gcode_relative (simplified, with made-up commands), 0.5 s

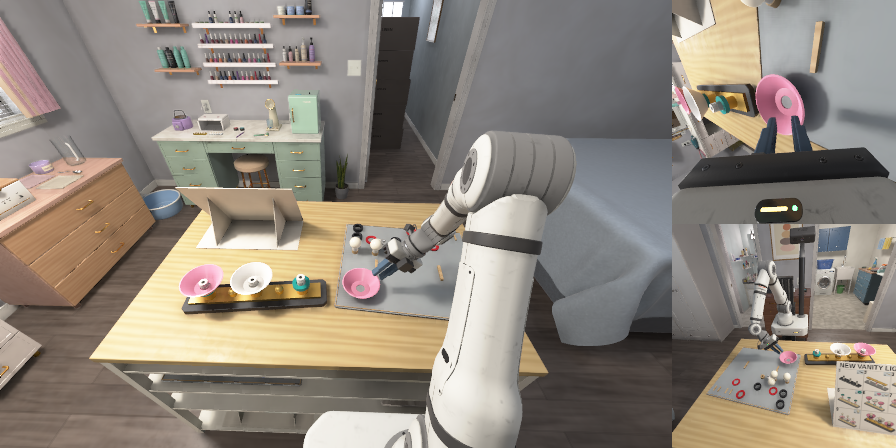R 516 34 908, -4 61 -79, 4 -79 -62, 20. Base. Camera 10 152 1514, 78 3 -63, 3 -100 0

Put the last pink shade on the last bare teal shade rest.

G91 G1 X1.6 Y-19.5 Z-14.3
